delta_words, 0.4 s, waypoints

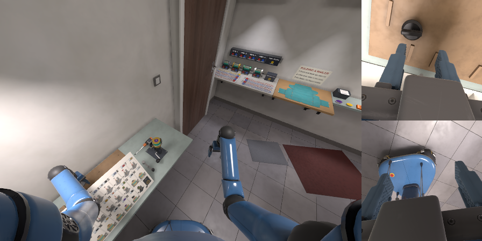R 235 728 392, 0 100 0, 100 0 -2, 94. L -622 869 245, 1 100 0, 46 -1 89, 45. Base. Camera 962, 0 72 69, 100 0 0

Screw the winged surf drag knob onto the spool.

R right 0 L left 19 down 34 near 14 ccw 1 B500500500
